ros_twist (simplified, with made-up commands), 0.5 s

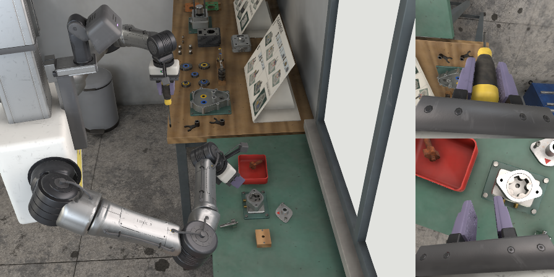R 563 21 85, 58 13 -80, 29 -95 5, 28. L 391 300 290, 0 -1 -100, -96 27 0, 29. Base. Camera 249 -1225 1280, 14 77 -62, 98 -21 -4

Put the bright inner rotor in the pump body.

right_twist: {linear: {x: -0.141, y: -0.180, z: -0.031}, angular: {x: 0.12, y: -0.34, z: -0.51}}
right_gripper: {position: 0.028}
left_twist: {linear: {x: 0.000, y: 0.000, z: 0.000}, angular: {x: 0.00, y: 0.00, z: 0.00}}
left_gripper: {position: 0.000}
cmd_vel: {linear: {x: 0.000, y: 0.000}, angular: {z: 0.000}}
